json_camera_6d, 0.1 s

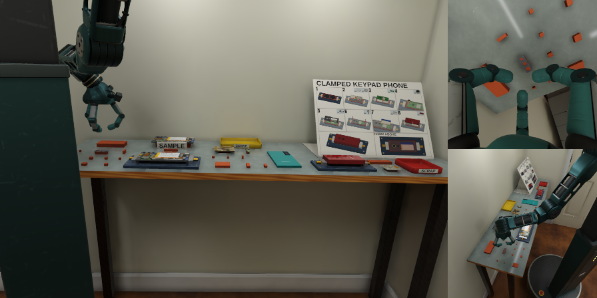R -409 -61 952, -2 96 28, -86 12 -49, 33, tips 0 -25 136, 22 12 137, -21 12 136. Base. Camera 296, 3 -96 -28
{"arm": {"position": [-0.409, -0.061, 0.952], "rotation": [0.502, 0.251, -0.828, -0.865, 0.118, -0.488], "gripper": 0.033, "thumb": [0.000, -0.025, 0.136], "index": [0.022, 0.012, 0.137], "middle": [-0.021, 0.012, 0.136]}, "base": [0.000, 0.000, 0.000]}

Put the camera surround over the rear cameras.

{"arm": {"position": [-0.420, -0.065, 0.955], "rotation": [0.514, 0.254, -0.819, -0.857, 0.117, -0.501], "gripper": 0.034, "thumb": [0.000, -0.024, 0.136], "index": [0.022, 0.013, 0.137], "middle": [-0.021, 0.012, 0.137]}, "base": [0.000, 0.000, 0.000]}
